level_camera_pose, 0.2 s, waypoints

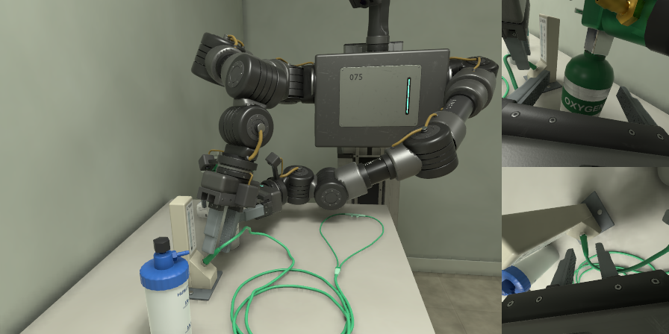R -70 301 609, -27 93 -26, 52 37 77, 34. L -76 296 763, -83 5 -55, -55 1 83, 110. Camera 1229, -1 26 97, 100 4 0
R482575402473593474552537577034 L481574441417505445445501583110

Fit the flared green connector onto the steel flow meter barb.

R485568404473593474552537577034 L482574441
